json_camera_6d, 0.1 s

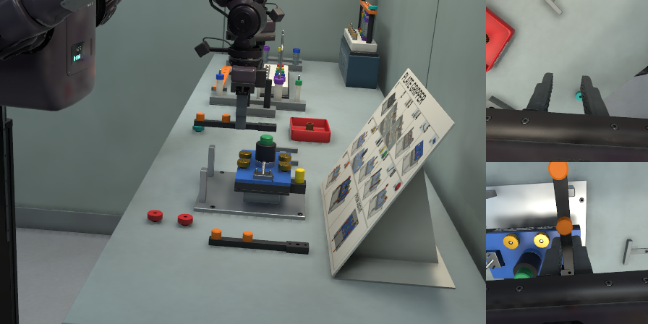R -5 -82 1493, -6 95 31, 3 -31 95, 13. L 13 -220 1749, -6 95 32, -82 13 -55, 36. Base. Camera 525, 6 -95 -32
{"right": {"position": [-0.005, -0.082, 1.493], "rotation": [-0.998, -0.069, 0.005, 0.026, -0.309, 0.951], "gripper": 0.013}, "left": {"position": [0.013, -0.220, 1.749], "rotation": [0.562, 0.294, -0.773, -0.825, 0.130, -0.550], "gripper": 0.036}, "base": [0.000, 0.000, 0.000]}

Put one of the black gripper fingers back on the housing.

{"right": {"position": [-0.005, -0.071, 1.501], "rotation": [-0.996, -0.082, 0.036, 0.059, -0.313, 0.948], "gripper": 0.000}, "left": {"position": [0.013, -0.219, 1.749], "rotation": [0.562, 0.295, -0.773, -0.825, 0.130, -0.550], "gripper": 0.036}, "base": [0.000, 0.000, 0.000]}
